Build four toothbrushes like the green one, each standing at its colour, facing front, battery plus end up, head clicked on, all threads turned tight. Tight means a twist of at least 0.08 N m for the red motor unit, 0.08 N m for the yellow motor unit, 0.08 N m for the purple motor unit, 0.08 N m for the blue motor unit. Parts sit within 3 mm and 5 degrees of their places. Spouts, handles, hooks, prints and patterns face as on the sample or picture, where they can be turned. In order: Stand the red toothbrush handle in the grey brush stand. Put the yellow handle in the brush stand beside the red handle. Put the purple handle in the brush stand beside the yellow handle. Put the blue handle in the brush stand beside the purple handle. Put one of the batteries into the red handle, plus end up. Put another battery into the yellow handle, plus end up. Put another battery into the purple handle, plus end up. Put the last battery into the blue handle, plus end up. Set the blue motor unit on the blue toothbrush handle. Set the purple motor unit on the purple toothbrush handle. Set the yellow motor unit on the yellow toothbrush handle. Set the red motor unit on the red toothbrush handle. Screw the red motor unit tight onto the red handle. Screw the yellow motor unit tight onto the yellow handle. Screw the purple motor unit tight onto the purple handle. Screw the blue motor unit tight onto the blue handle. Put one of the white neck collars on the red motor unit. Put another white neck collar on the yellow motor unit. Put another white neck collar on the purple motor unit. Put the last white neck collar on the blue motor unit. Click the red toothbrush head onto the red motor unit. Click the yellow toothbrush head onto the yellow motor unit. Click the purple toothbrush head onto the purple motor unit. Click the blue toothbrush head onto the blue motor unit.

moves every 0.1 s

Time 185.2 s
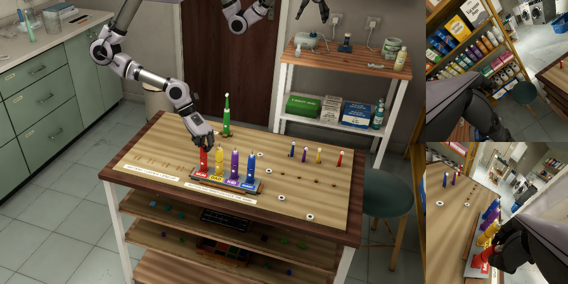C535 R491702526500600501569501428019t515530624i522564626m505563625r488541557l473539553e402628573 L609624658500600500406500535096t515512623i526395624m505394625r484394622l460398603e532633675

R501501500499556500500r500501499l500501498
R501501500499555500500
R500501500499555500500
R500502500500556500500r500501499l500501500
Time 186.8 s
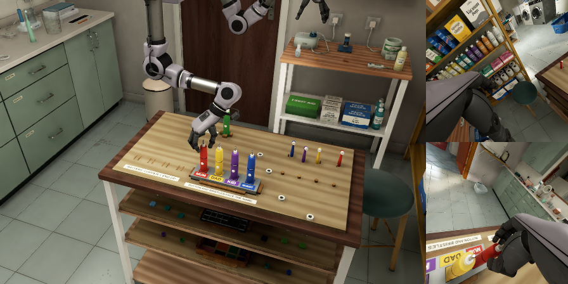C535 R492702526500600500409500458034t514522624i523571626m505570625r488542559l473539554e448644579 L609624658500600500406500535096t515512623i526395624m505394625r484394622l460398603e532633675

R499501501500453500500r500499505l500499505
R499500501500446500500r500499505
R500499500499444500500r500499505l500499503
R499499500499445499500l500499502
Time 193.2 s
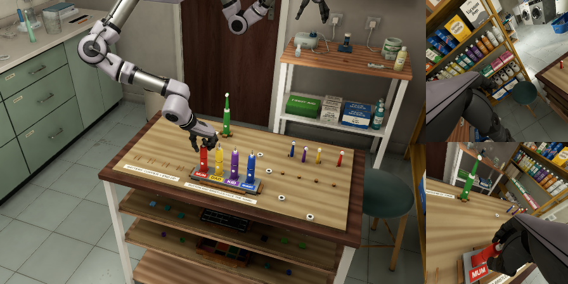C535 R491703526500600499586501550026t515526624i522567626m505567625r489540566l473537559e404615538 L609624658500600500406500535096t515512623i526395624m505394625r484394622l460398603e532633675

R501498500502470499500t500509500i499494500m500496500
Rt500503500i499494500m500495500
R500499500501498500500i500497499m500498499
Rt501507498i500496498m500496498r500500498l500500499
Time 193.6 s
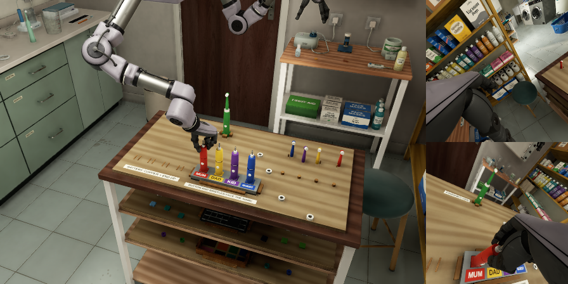C535 R491702526501600500576499565021t515528625i522564626m505563625r489540566l473537559e409615534 L609624658500600500406500535096t515512623i526395624m505394625r484394622l460398603e532633675

Rt501513496i500495498m500496498r500500497l500500497
R500500500500503500500t501513496r500500497
R500500500500520501500t501513496i499493498m500494498r500500497l500500498
R499501501500540501500t501512497r500500497l500500498
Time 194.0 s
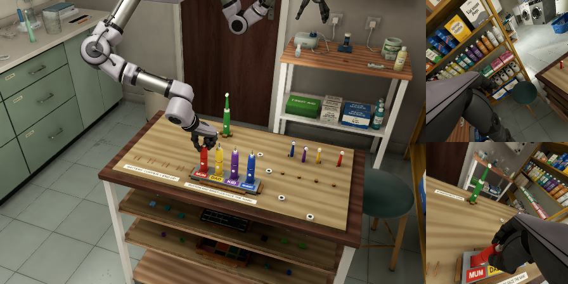C535 R492702526499600500587500550019t515530624i522564625m505564625r489540562l473538556e407614535 L609624658500600500406500535096t515512623i526395624m505394625r484394622l460398603e532633675

R499500502500550500500r500500497l500500498
R500500502500552499500r500500497l500500498
R501500501500552499500
R501500501500553499500r500501497l500501498
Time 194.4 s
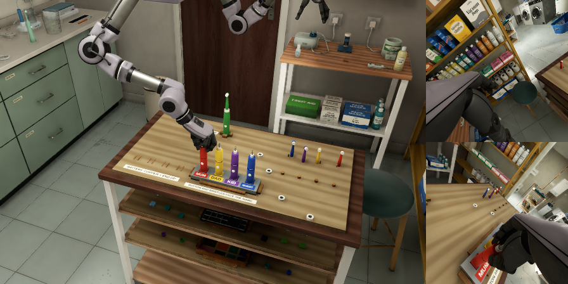C535 R491702526500600501598501480019t514530624i522564625m505563625r488540558l473538554e399620554 L609624658500600500406500535096t515512623i526395624m505394625r484394622l460398603e532633675

R501499501499553500500
R501500501499554500500
R501500500499556500500r500501499l500501499
R501500500499556500500
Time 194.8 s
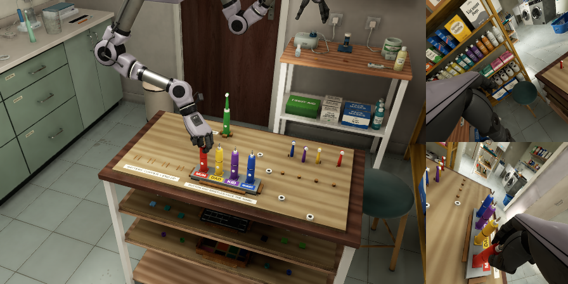C535 R491703526500600501556501417019t514529624i522564625m505563625r488542556l473539552e405630578 L609624658500600500406500535096t515512623i526395624m505394625r484394622l460398603e532633675

R501500500499556500500
R501500500500556500500r500501500l500501499
R501500500500556501500
R501500499500556501500
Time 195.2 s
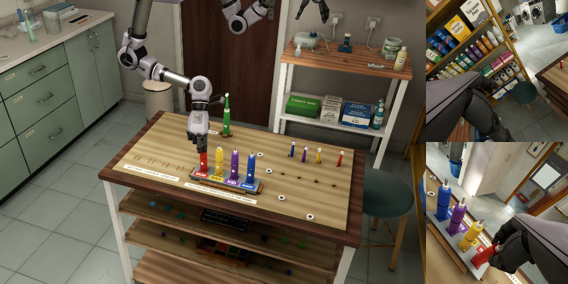C535 R492703526501600501481501402019t514530624i522564625m505563625r488543556l472540551e423639590 L609624658500600500406500535096t515512623i526395624m505394625r484394622l460398603e532633675

R501500500500555501500
R500500500500555501500t502511497i500494499
R501500500500556501500t501505499i500497499m500498499
R501500499500555501500t500499500i500501500m500501500
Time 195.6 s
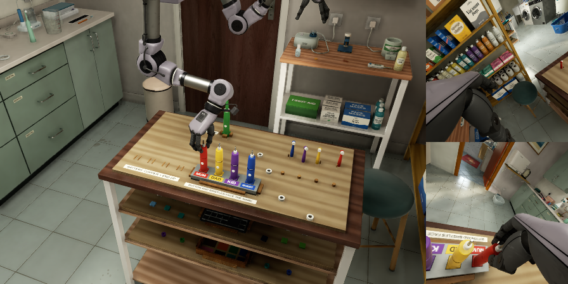C535 R492703526501600499418501443020t514529624i522564625m505564625r488543556l472540551e442644585 L609624658500600500406500535096t515512623i526395624m505394625r484394622l460398603e532633675

R500500499501540501500
R500499500501520501500i500501500m500501500
Rt500499500i500501500m500501500
Rt500498500i500502500m500502500
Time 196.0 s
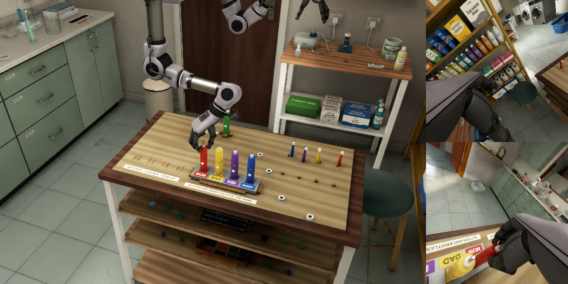C535 R492702526501600500406500467023t514527624i522566625m505566625r488543556l472540551e448644579 L609624658500600500406500535096t515512623i526395624m505394625r484394622l460398603e532633675

Rt500495500i500505500m500505500r500499501l500499501
R499500500500492500500t501496500r500499505l500499504
R499501500500472500500r500497506l500499504
R499501500500454501500r500498507l500499505
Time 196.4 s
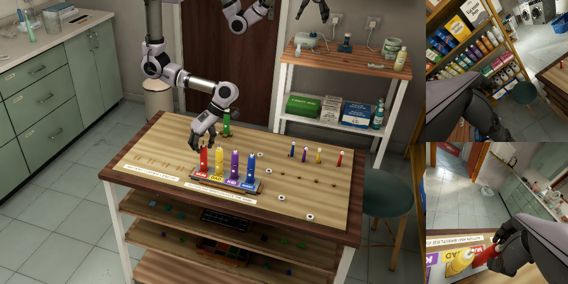C535 R492703526500600500417501444032t515523624i523570625m505570625r489541561l473539555e446644581 L609624658500600500406500535096t515512623i526395624m505394625r484394622l460398603e532633675

R499500501500445501500m500501500r500499505l500499504
R500499500499445500500l500499504
R499499500499445499500
R500499500499445499500r500500501
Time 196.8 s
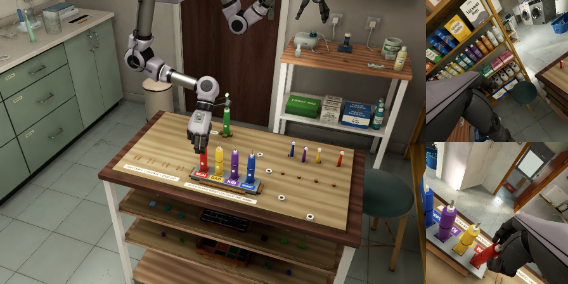C535 R492703526499600501480500402033t515523624i523570625m505571625r489540565l473538559e429641590 L609624658500600500406500535096t515512623i526395624m505394625r484394622l460398603e532633675

R500499500499444499500
R500500500500445499500
R499500500500445499500
R499499500500444499500
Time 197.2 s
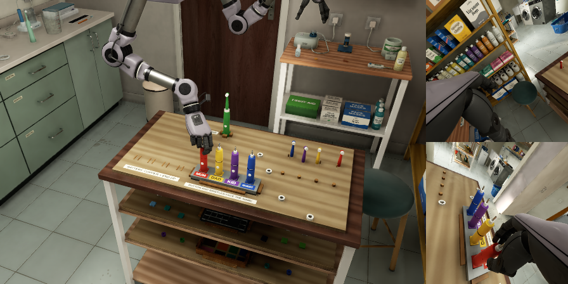C535 R491703526499600500554501416033t515523624i523570625m505571625r489540566l473538559e410633583 L609624658500600500406500535096t515512623i526395624m505394625r484394622l460398603e532633675

R499498500500444499500
R500498500500444499500
R500499499500445499500
R500499499500446499500
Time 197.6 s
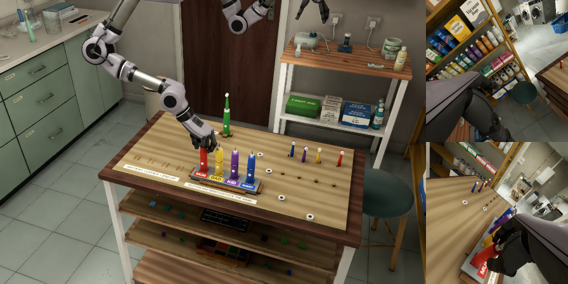C535 R491703526499600499597500478033t515523624i523570625m505571625r489540566l473538559e399623562 L609624658500600500406500535096t515512623i526395624m505394625r484394622l460398603e532633675

R501499499500448500500
R501499499501448500500t500502500i500498500m500498500
R501499499501446500500t500505500i499494500m500495500
R500499500501450500500t500509500m500492500
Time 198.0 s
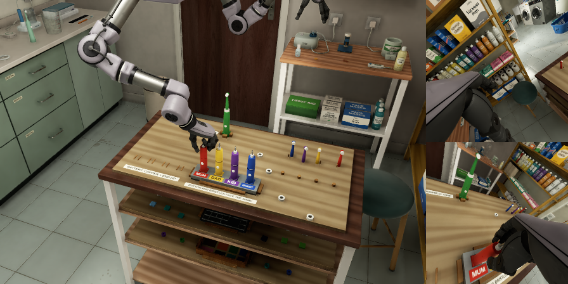C535 R491703526500600498587501549026t515526624i522567626m505568625r489540566l473538559e404615539 L609624658500600500406500535096t515512623i526395624m505394625r484394622l460398603e532633675

R501498501502468500500t500504500i499495500m500495500
R501498501502487500500t500499500i500499500m500495500
Rt500502499i500497499m500499499
R500500500t501508498i500496499m500498499r500500499l500500499
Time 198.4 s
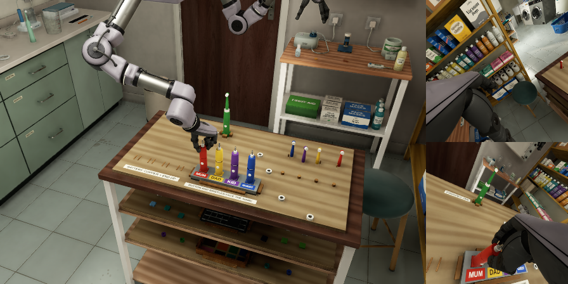C535 R491702526500600500576500565021t515528624i522565625m505563625r489540566l473538559e409615534 L609624658500600500406500535096t515512623i526395624m505394625r484394622l460398603e532633675

Rt501514496i500494498m500497498r500500497l500500497
R500500500500516500500t502519494i499491497m500493497
R500500500500537500500t502520494i499489497m500491497r500500497l500500498
R499500501500550500500r500500497l500500498
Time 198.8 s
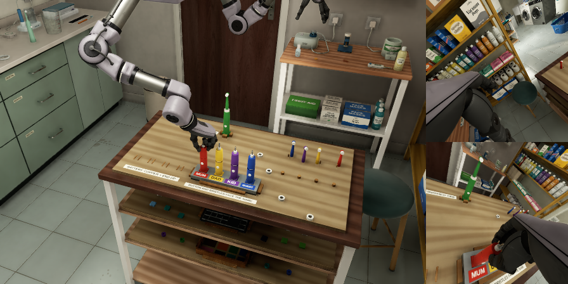C535 R491703526499600500593501537018t515531624i522565625m505562625r489540562l473538556e405614537 L609624658500600500406500535096t515512623i526395624m505394625r484394622l460398603e532633675

R500500502500553499500l500500498
R501500502500552499500i499488496r500500497l500500498
R501500501500552499500l500501498
R501500501500555500500m500492496r500501497l500501498
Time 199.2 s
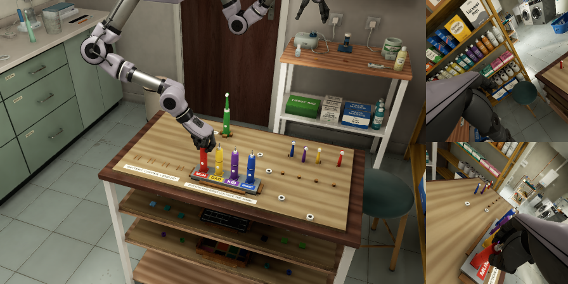C535 R491703526500600501593500464018t514531624i522565625m505562625r489540559l473538554e399622559 L609624658500600500406500535096t515512623i526395624m505394625r484394622l460398603e532633675

R501500501499556500500
R501500501499556500500i499489497r500501498l500501498
R501500500499556500500
R501500499499551500500
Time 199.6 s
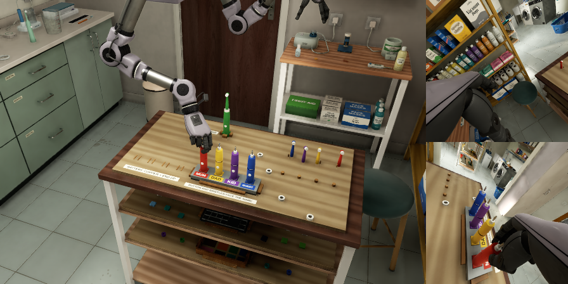C535 R491703526500600501542501409018t514531624i522565625m505562624r488541557l472539551e409632582 L609624658500600500406500535096t515512623i526395624m505394625r484394622l460398603e532633675

R502499500499540500500r500501499l500501499
R501499500499532500500
R500500500500528501500
R500500500500527501500
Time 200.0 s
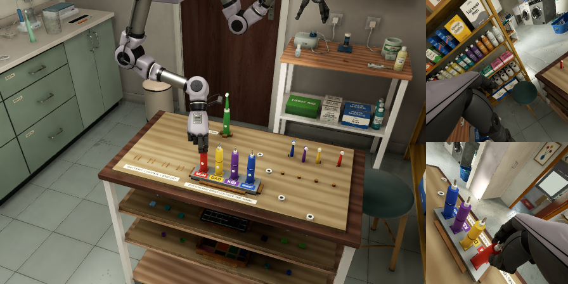C535 R492703526500600500497500400018t514531624i522565625m505562624r488542556l472540551e420638589 L609624658500600500406500535096t515512623i526395624m505394625r484394622l460398603e532633675

R501500500500527500500
R501500500500527500500
R500500499500527501500
R500500499500527501500t505519494r500501500
